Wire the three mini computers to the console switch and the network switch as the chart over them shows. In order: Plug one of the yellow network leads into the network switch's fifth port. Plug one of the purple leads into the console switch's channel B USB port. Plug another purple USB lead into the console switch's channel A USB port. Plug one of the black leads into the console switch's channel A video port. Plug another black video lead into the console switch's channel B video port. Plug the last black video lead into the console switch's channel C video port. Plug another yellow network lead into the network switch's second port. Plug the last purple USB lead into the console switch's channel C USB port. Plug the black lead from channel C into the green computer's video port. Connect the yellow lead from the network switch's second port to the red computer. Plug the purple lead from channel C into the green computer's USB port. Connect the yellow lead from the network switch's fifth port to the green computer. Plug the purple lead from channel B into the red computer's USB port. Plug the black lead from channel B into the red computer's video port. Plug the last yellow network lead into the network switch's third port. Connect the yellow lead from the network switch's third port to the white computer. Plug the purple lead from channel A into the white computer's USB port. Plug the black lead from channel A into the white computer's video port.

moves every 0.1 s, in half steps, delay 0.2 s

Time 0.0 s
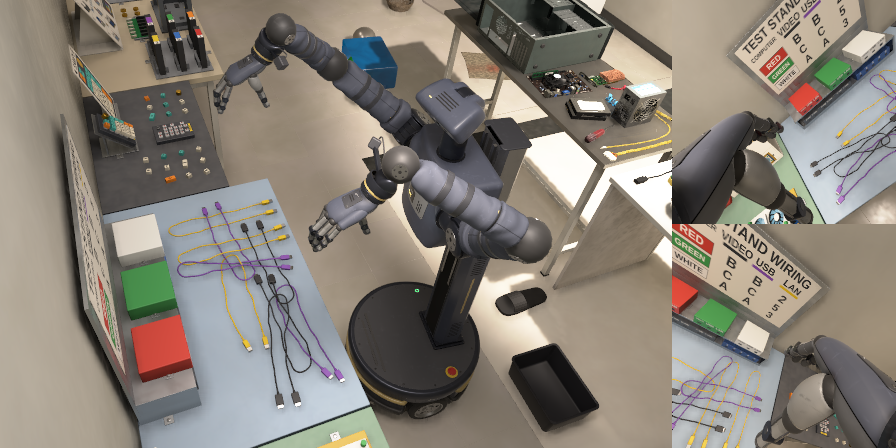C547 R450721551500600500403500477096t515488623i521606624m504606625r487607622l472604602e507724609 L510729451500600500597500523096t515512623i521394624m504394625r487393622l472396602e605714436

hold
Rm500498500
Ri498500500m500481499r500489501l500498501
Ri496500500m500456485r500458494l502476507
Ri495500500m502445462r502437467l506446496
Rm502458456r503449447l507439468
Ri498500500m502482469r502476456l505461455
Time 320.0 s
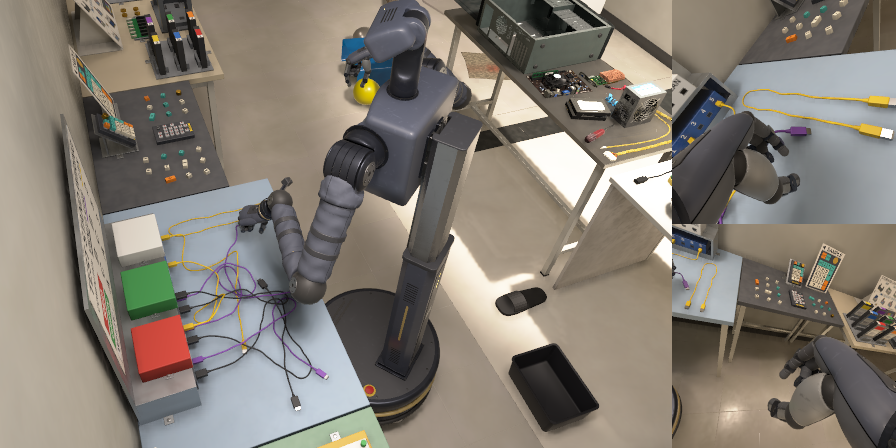C547 R532782673498598480400500509016t515525625i515569626m507543574r490540566l478539560e616775649 L450844556504600508590501456014t515474625i515433625m506456574r490460566l479461560e488792461

L496504500500558500500
L498502500500550500500
L498502500500540500500
L498502500500530500500
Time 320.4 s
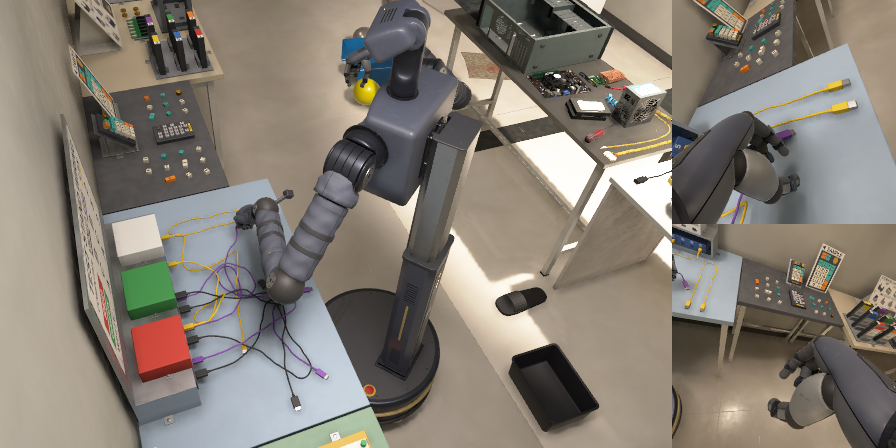C547 R532782673498598480400500509016t515525625i515569626m507543574r490540566l478539560e616775649 L450845556506600505565500424014t515474625i515433625m506456574r490460566l479461560e479784456

L498502500500520502500
L500500500
hold
L500500500500500498500
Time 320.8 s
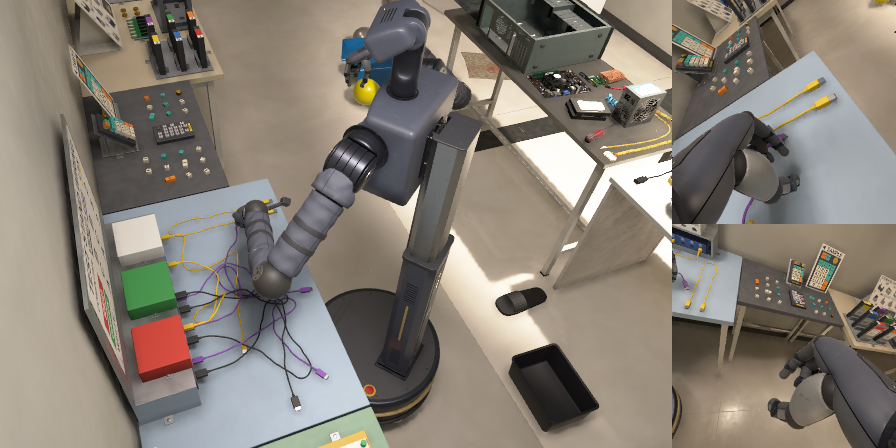C547 R532782673498598480400500509016t515525625i515569626m507543574r490540566l478539560e616775649 L450845556506600503545500410014t515474625i515433625m506456574r490460566l479461560e472778456

hold
hold
L486496503500488500500
L468492505500476500500
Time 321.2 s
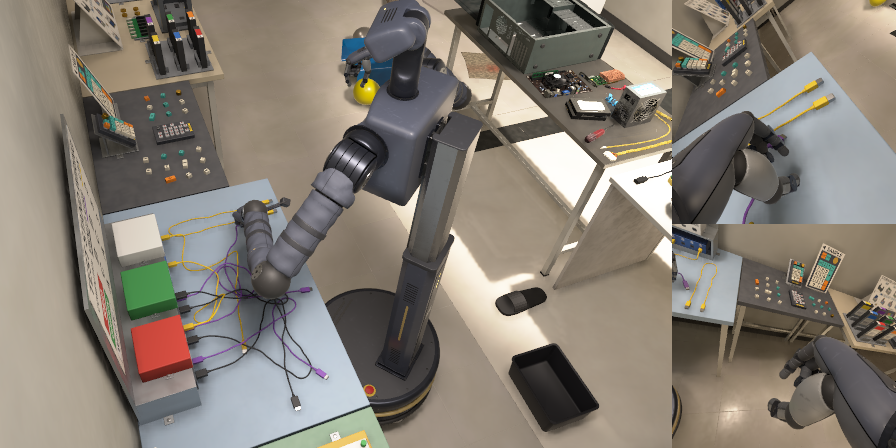C547 R532782673498598480400500509016t515525625i515569626m507543574r490540566l478539560e616775649 L450845556506600503544500410014t515474625i515433625m506456574r490460566l479461560e471778456

L454488510500466500500
L446486512498460500500
L446490512498460502500
L452496512500464502500
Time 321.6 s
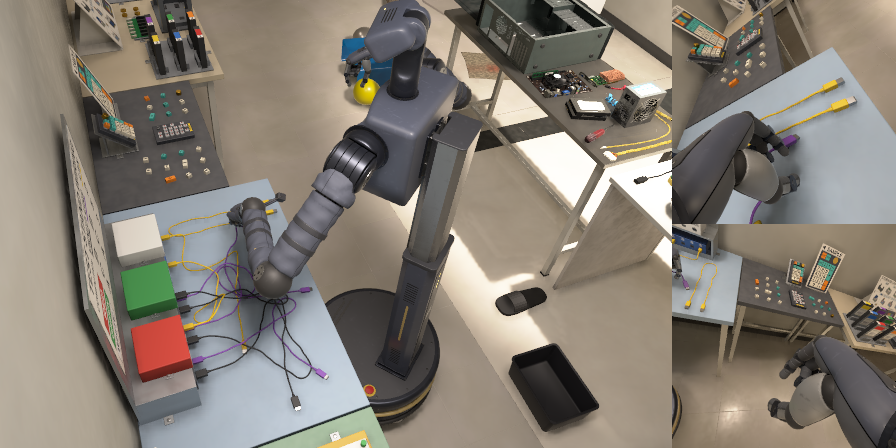C547 R532782673498598480400500509016t515525625i515569626m507543574r490540566l478539560e616775649 L442843557506600504561500421014t515474625i515433625m506456574r490460566l479461560e473782460

L468510507500474500500
L482520503500486500500
L494516500
L498506500
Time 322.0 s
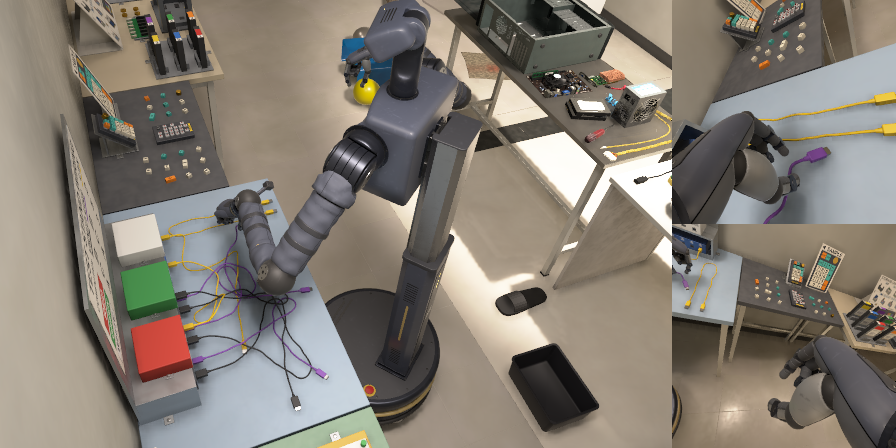C547 R532782673498598480400500509016t515525625i515569626m507543574r490540566l478539560e616775649 L434843560505600505577500436014t515474625i515433625m506456574r490460566l479461560e474786464

hold
hold
L506498510492498506500
L513498517485494513500
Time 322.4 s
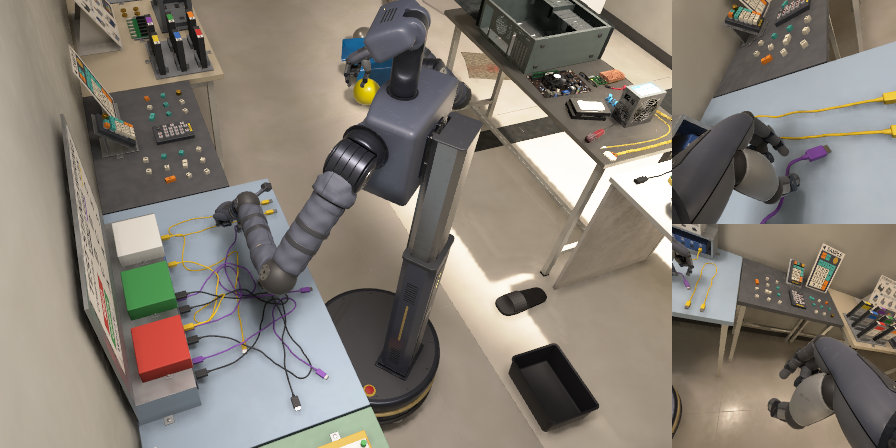C547 R532782673498598480400500509016t515525625i515569626m507543574r490540566l478539560e616775649 L433845560505600505578500438014t515474625i515433625m506456574r490460566l479461560e475787465

L517498523481492515500
L517498527477492517500
L519496531473490519500e503528566
L519498529473490519500
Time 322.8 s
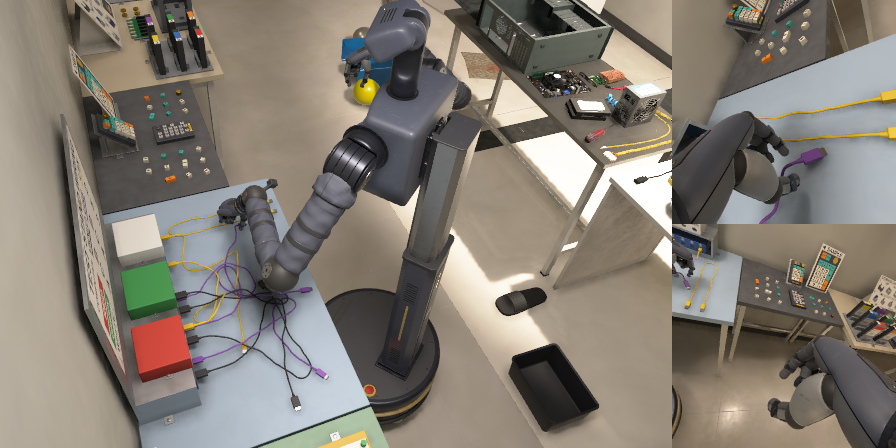C547 R532782673498598480400500509016t515525625i515569626m507543574r490540566l478539560e616775649 L435845563496600494581500441014t515474625i515433625m506456574r490460566l479461560e477793474

L515508521477492515500
L509516514482494511500
L502522502
L498522496498500502500
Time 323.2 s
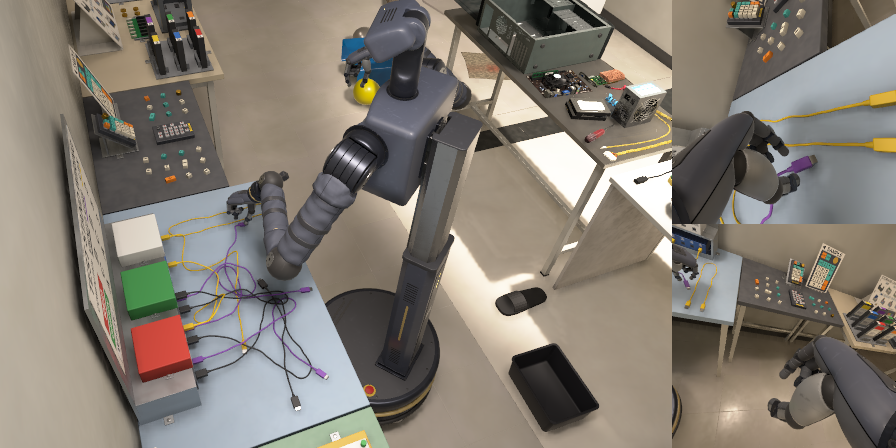C547 R532782673499598480400500509016t515525625i515569626m507543574r490540566l478539560e616775649 L438846568485596476584500446014t515474625i515433625m506456574r490460566l479461560e479797487

L498516494
L498510496
hold
hold
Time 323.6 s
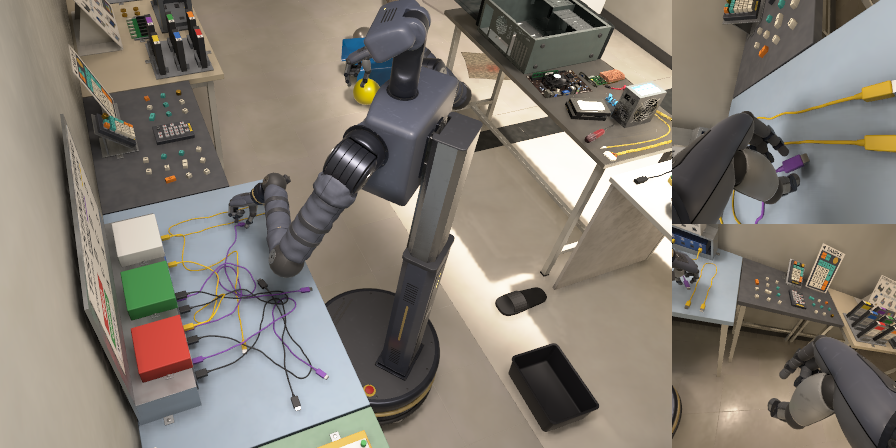C547 R532782673498598480400500509016t515525625i515569626m507543574r490540566l478539560e616775649 L438850567483595474585500447014t515474625i515433625m506456574r490460566l479461560e479798487

hold
Lt500492499i500505500
hold
Lt500493500i500505500
Lt500496500i500505500
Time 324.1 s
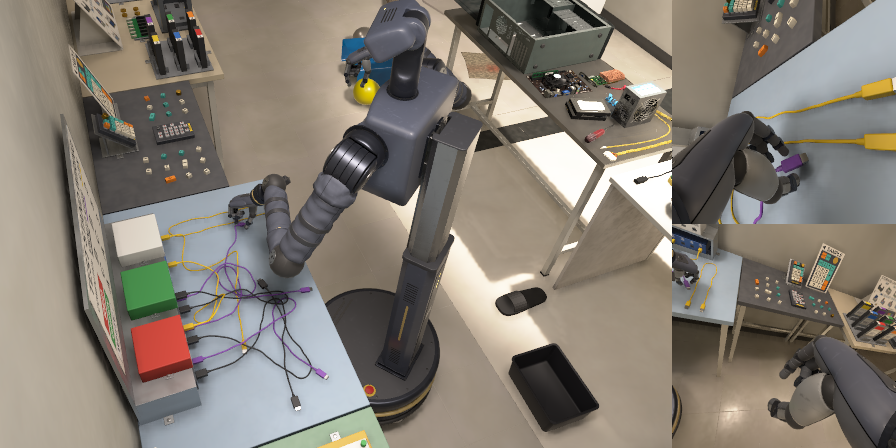C547 R532782673498598480400500509016t515525625i515569626m507543574r490540566l478539560e616775649 L438850567483595474585500447012t515473625i515434625m506456574r490460566l479461560e479798487

Lt500499500i500505500
Lt501496498i501506498l500500499
Lt501489496i502511496m500500497r500499498l500500498
Lt502483494i503515494r500500497l501500497
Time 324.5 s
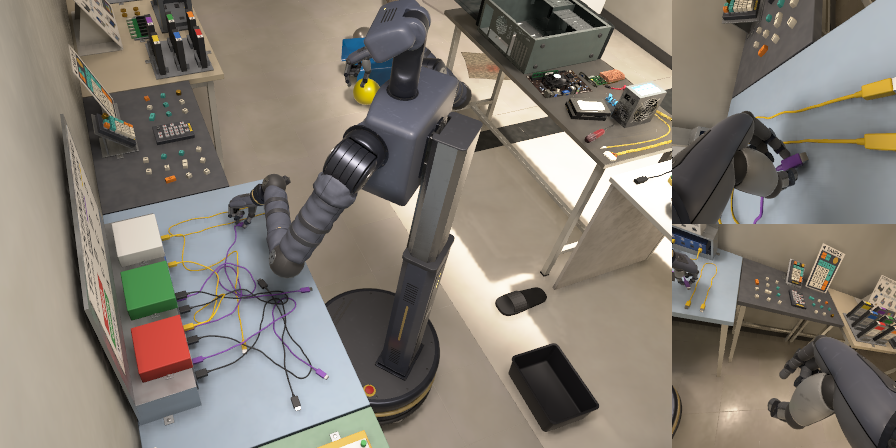C547 R532782673498598480400500509016t515525625i515569626m507543574r490540566l478539560e616775649 L438850567483595474585500447004t515467625i515439626m506457574r490460566l479461560e479798487

L500498500i502514495m500500497r500500497
L500496500m500500497r500500497l501499497
L500490502500500502500m500500497r500500497
L500482502m500500497r500500497l500500498
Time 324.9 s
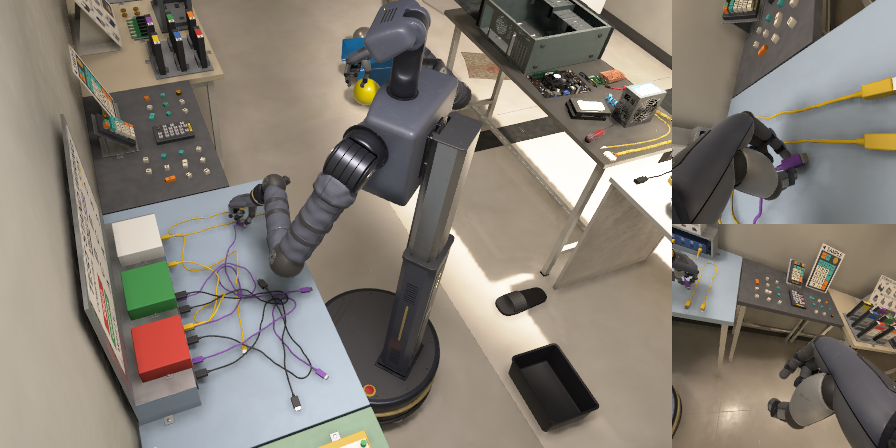C547 R532782673498598480400500509016t515525625i515569626m507543574r490540566l478539560e616775649 L438850567483595474585500447002t515466624i516440625m506456571r490460563l479461557e479798486

L500474500m500500497r500500497l500500498
L500470500
L500474500m500500497r500499497l500499498
hold
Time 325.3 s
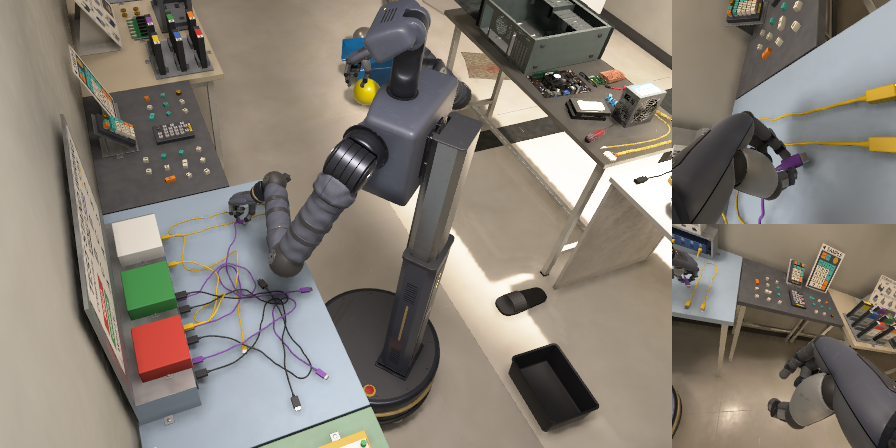C547 R532782673498598480400500509016t515525625i515569626m507543574r490540566l478539560e616775649 L438845567482595474585501447002t515466624i516440625m506456567r490460559l479460554e479797486

Lm500500497l500499498
hold
Lm500499498r499499499l500499499
hold
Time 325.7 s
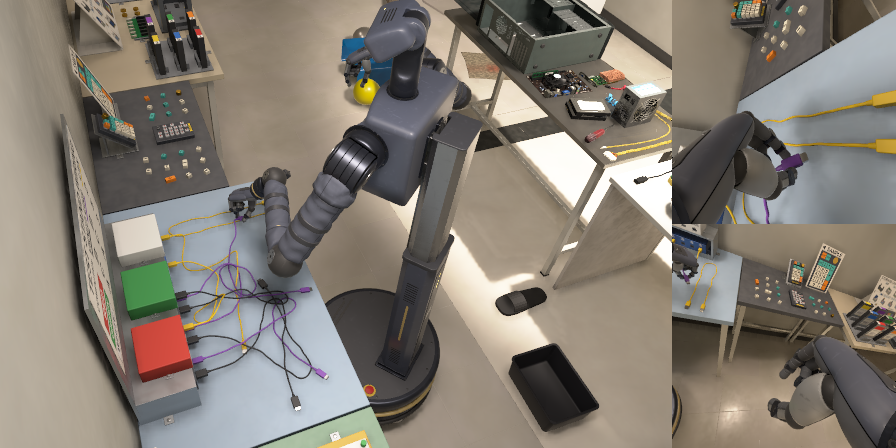C547 R532782673498598480400500509016t515525625i515569626m507543574r490540566l478539560e616775649 L438843567482595474585501447003t515466624i516440625m506456564r490459557l479459552e478797486

hold
L500482494500494498500r500498499
L499468486502488498500
L497466472506476498500
